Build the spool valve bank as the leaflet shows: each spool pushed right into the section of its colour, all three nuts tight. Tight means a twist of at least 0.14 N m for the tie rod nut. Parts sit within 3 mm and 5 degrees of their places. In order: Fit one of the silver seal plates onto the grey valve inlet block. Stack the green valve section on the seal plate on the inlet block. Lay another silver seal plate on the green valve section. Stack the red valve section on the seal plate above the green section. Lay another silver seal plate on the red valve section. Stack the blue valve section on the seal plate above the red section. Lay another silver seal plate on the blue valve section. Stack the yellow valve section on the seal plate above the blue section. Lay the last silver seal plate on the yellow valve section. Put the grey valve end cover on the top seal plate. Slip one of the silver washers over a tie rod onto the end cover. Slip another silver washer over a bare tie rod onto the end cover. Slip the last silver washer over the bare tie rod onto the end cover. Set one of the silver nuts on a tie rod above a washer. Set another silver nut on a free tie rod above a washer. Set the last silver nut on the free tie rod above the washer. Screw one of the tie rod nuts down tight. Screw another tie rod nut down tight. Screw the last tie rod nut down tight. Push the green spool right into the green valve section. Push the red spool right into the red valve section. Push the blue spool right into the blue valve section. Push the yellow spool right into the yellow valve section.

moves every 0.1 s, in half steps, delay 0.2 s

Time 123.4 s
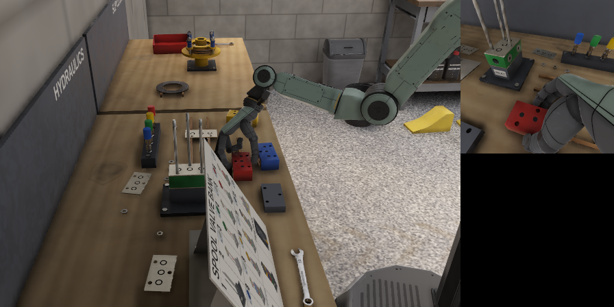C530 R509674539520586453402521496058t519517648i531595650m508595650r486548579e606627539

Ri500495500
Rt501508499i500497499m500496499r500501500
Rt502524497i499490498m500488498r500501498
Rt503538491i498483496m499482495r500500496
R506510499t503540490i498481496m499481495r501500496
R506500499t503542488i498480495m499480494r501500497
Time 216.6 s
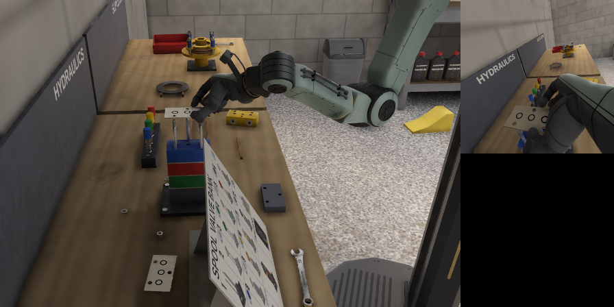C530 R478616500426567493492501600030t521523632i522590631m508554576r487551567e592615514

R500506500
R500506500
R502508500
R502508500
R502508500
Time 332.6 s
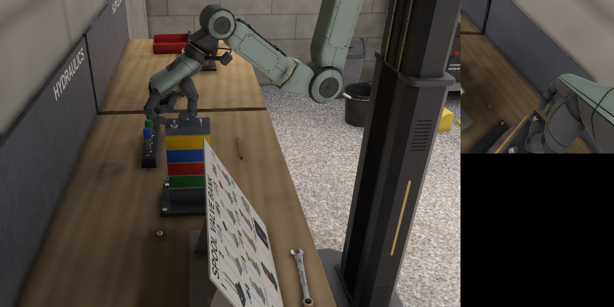C530 R466619495500600500406500467014t522533629i523580631m508552589r486548579e561608535

R497494561500538500500
R495516580500548500500
R494534594500554500500
R489548598502556501500
R487560594502556501500
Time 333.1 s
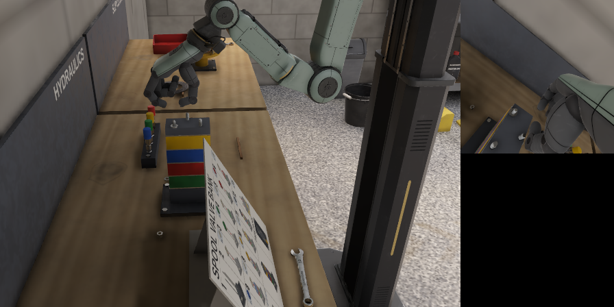C530 R465616508500600499400500496015t522533629i523580631m508552589r486548580e562609536

R486570587502556501500
R486578580503554499500
R484584572503552499500
R482590566502552501500
R483596557502550501500
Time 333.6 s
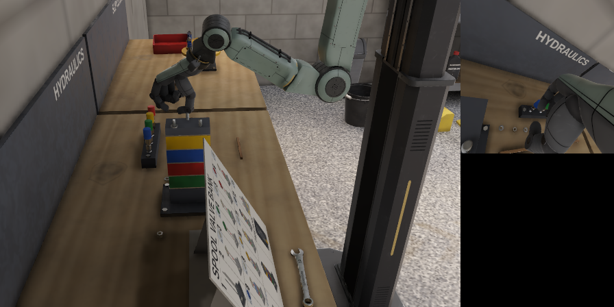C530 R462632533500600499412500547015t522533629i523581631m508552589r486548580e568609539

R482598550503548499500
R484598539503546499500
R486596529502542501500
R490580517502532501500
R496558507502520501500
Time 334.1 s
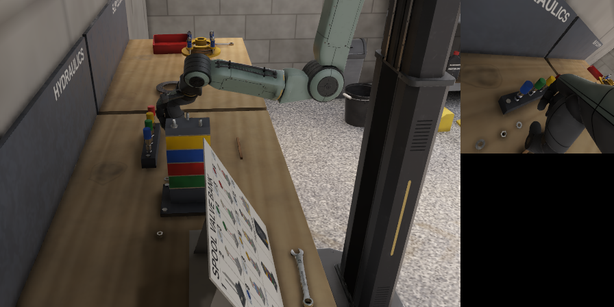C530 R457658549500600499443501582015t522533629i523581631m508552589r486548580e562609538

R500530500502510501500
R500508500
hold
hold
R500516500
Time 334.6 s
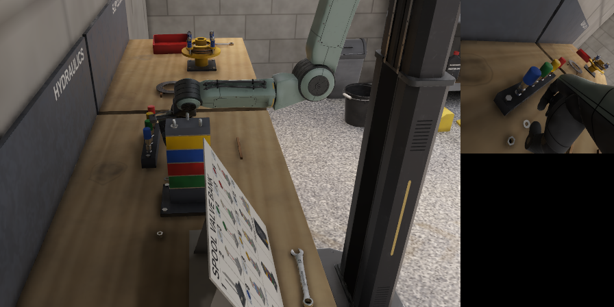C530 R455672551500600500459500591015t522533629i523581631m508552589r486548580e557608537

R500532500498498499500
R498536499
R500536500
R501532498
R501526498
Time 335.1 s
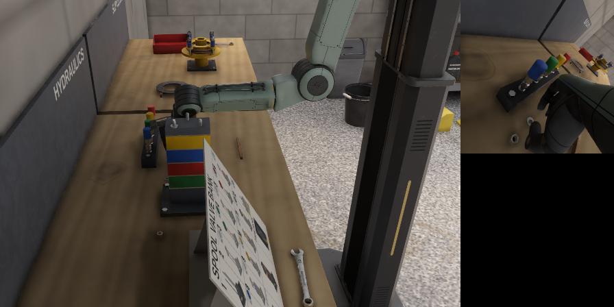C530 R455677551500600500458500591015t522533629i523581631m508552589r486548580e556608537

R500516500
R500510500
hold
hold
Ri500500501
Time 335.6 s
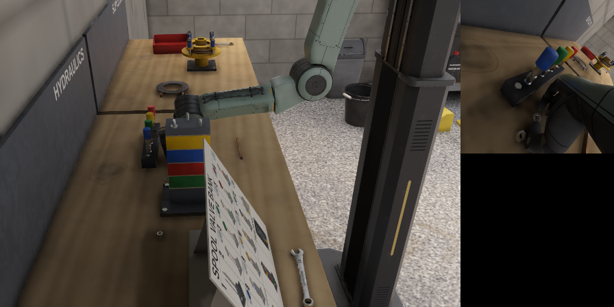C530 R455683551500600500458500591014t522533629i523580630m508552589r486548580e555607537

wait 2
Rt500503500i500497501
Rt500505500i500496501
Ri501495500
Ri501495500
Ri501496500
Rt500501500i500496501
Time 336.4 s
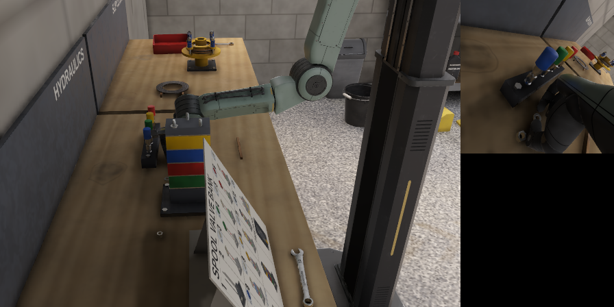C530 R455683551500600500458500591008t522537629i524576630m508552589r486548580e555608537

Rt500502500i500496501
Rt500503500i500496501
Rt500503500i500496501
Rt500500499i500499500
Rt500503498i500498498m500500498r500500498
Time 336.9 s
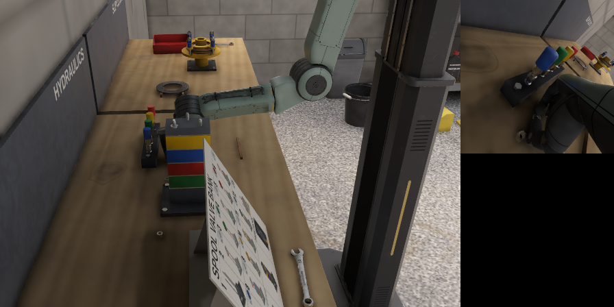C530 R455683551499600500458500591003t522539629i524570631m508552589r486548580e555608537

Rt501505497i501496497m500500496r500500496
Ri501496498
Ri501495499m500500496r500500496
R500498500m500500496r500500497
R500492500m500500496r500500497
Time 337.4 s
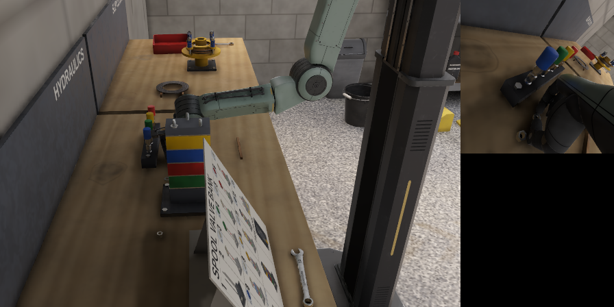C530 R455683551500600500458500591003t522539628i525570630m508552586r487548576e555608537

R500478500m500500496r500501497
R500462500m500500496r500501497
R500454500t500504499i500496498m500500496r500501497
R500452500m500501498r500501498
R500464500501500498500m500501499r500502498
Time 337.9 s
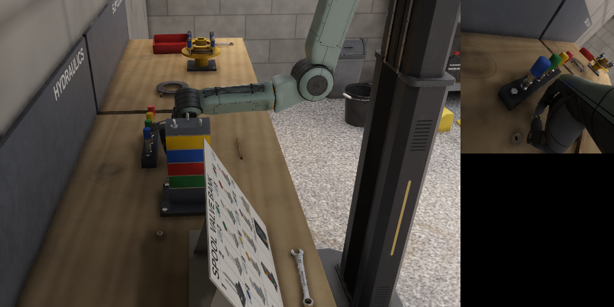C530 R455678551500600500458500591003t522539628i525569631m508553580r486549571e556608537

Rt501505498m500501499
R500498500i501495498r500501499
R500500500t501506498
Rm500500499r500500499
R504490498500494500500i501495497
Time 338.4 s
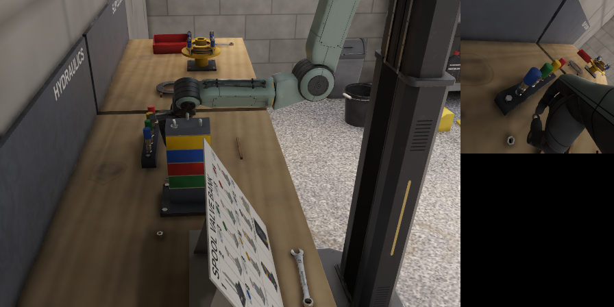C530 R455671551500600500458500591003t522539629i524569631m508554577r486551568e557608537

R510472494500484500500
R519446488500478500500
R528422479500474500500
R533410468499470502500
R538404459500470500500i501494497
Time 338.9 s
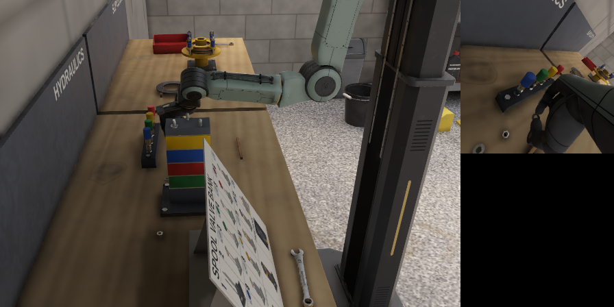C530 R458662549500600500447500585003t522539629i524569631m508554576r486551567e562609538

R538406451500470500500
R537410445500470500500
R536414438498468499500
R537418429499468497500
R535424421499468497500
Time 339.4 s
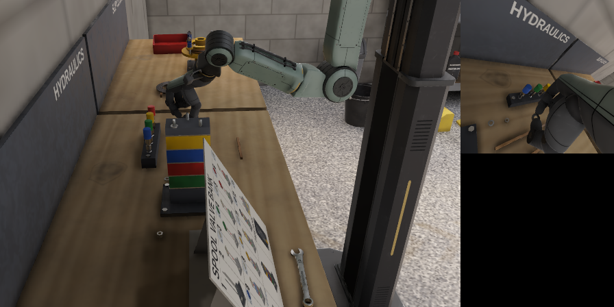C530 R468636536499600501425499566003t522539629i524569631m508554576r486551567e573609539

R533432415498466499500
R532442410498466499500
R530454404499466497500
R526468408499466497500
R519482421498470496500
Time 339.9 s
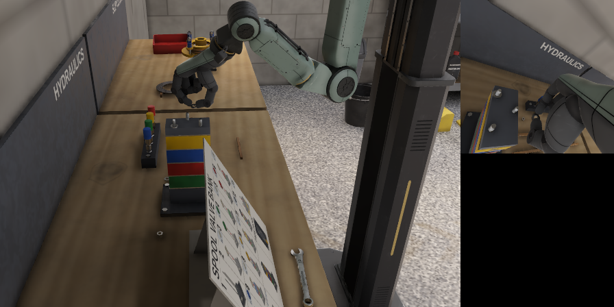C530 R478618513499600501408498539003t522539629i524569631m508554576r486551567e572609539

R513498443497478498500
R506516466498488499500
R502518485498494499500
R501510494
hold
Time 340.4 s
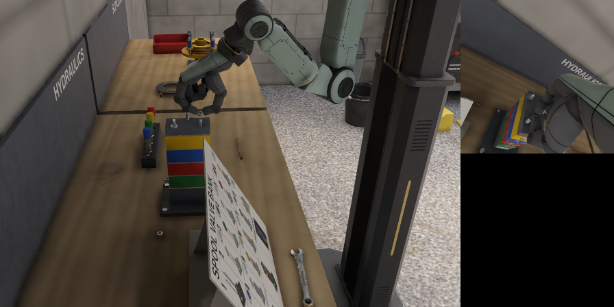C530 R482616498500600501402500519003t522539629i524569631m508554576r486551567e570609536

hold
hold
R497502501
R497506501
R498508499
R500506500
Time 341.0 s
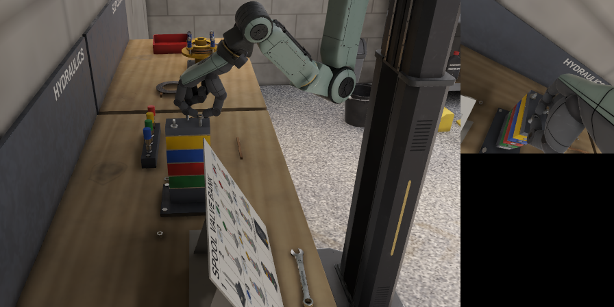C530 R482617497500600500402500519003t522539629i524569631m508554576r486551567e570609537

R500506500
R500506500
R500506500
R500506500
hold
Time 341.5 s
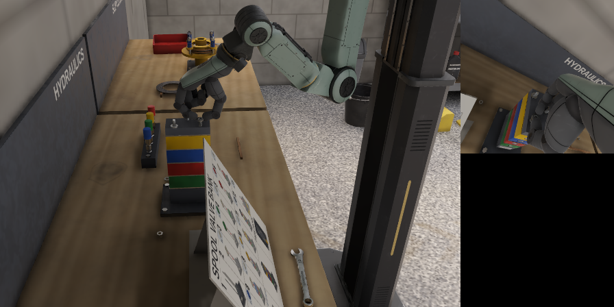C530 R482619497500600500402500519003t522539629i524569631m508554576r486551567e571609537

hold
hold
R500504500
R500508500
R500510500
R500510500
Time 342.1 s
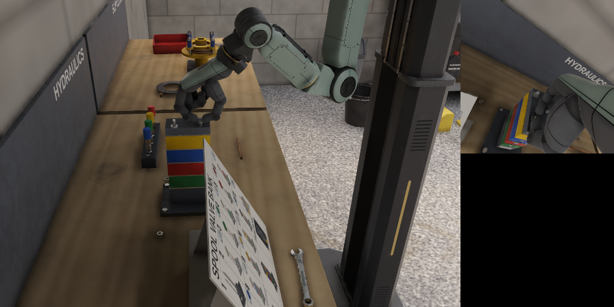C530 R482620497500600500402500519003t522539629i524569631m508554576r486551567e572609538

R500510500
R500508500
hold
R500502500
hold
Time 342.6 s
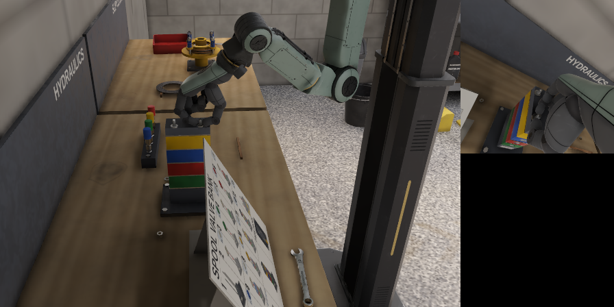C530 R482623497500600500402500519003t522539629i524569631m508554576r486551567e573609539

hold
Rt500505498i501496498
Rt500502499i500499499
Rt500499500i500501500
hold
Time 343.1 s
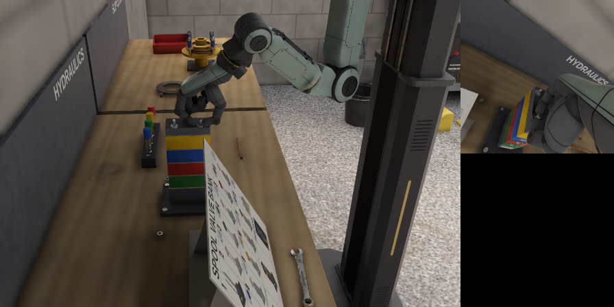C530 R482623497500600500402500519003t522539629i524569631m508554576r486551567e573609539

Rt500498500i500501500
Rt500497500i499505500m500499505r500498504
Rt500494500i499508500m500498508r500497507
Rt500493501i499509500m500498509r500498509
Rt500496500m500500507r500499507
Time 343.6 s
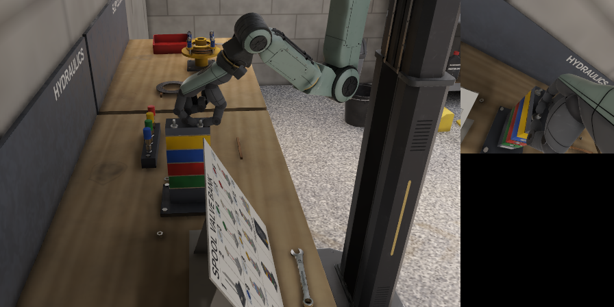C530 R482623497500600500402500519007t522537629i524573631m508553579r487550570e573609539

Rt500499499m500501505r500500505
R500496500t500501499m500501503
R500482500m500500502
R499466502500498500500
R495460509500494500500
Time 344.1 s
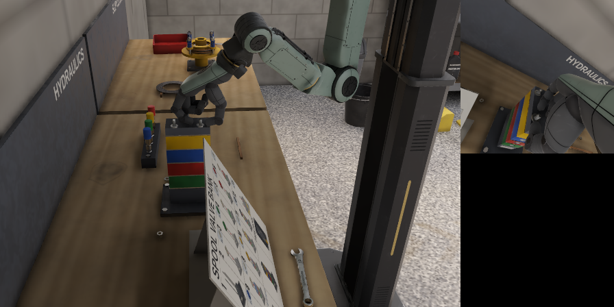C530 R482622497500600500402500519015t522532629i523580631m508552588r487548579e573609539

R490466517500488500500
R478482538501480498500
R464498558501476498500
R455520564500474500500
R451540564500474500500
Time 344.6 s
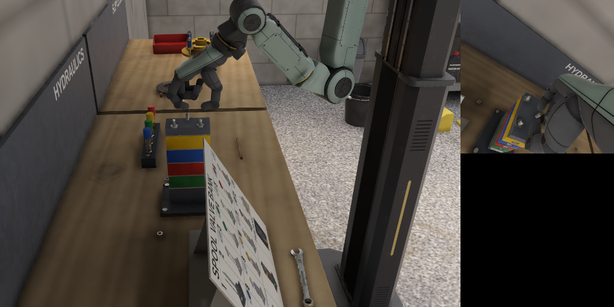C530 R478615503501600500400501507014t522533629i523580631m508552589r487548579e569609537

R451562560502474501500
R451580552502474501500
R456594544501476503500
R458600536501478503500
R465606528499480502500
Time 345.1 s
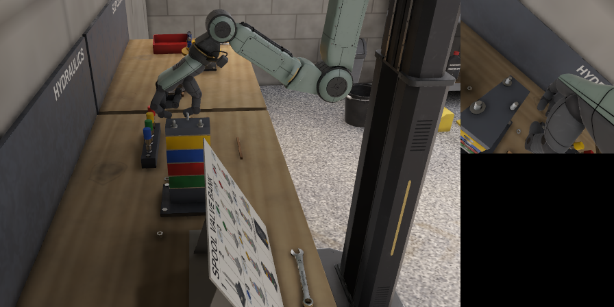C530 R465630519502600501402502481014t522533629i523580631m508552589r487548579e570609539

R469608521499480502500
R474608517501482503500
R478604510501484503500
R485588505501488503500
R493568500501492503500
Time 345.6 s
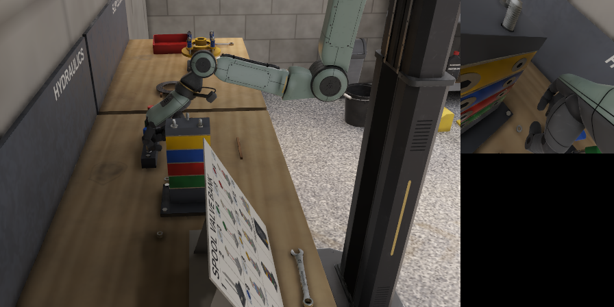C530 R456659526501600500407501463014t522533629i523580631m508552589r487548579e567609540

R500542500
R503516499500498500500
hold
hold
R499516497
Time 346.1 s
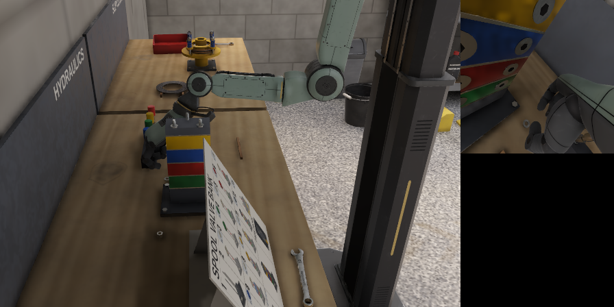C530 R454672527500600500409500458014t522533629i523580631m508552589r487548579e565609541

R499532497
R499536497
R500534500499500502500
R500532500
R500526500
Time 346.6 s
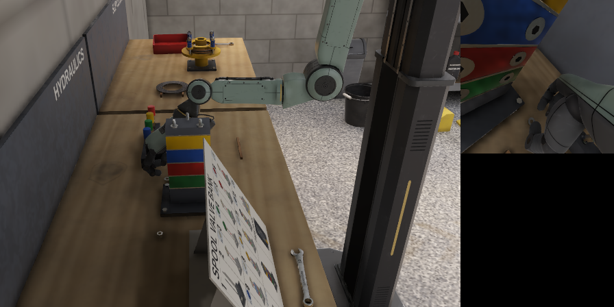C530 R454678526500600500410500457014t522533629i523580631m508552589r487548579e564609541

R500516500
R500510500
hold
hold
hold
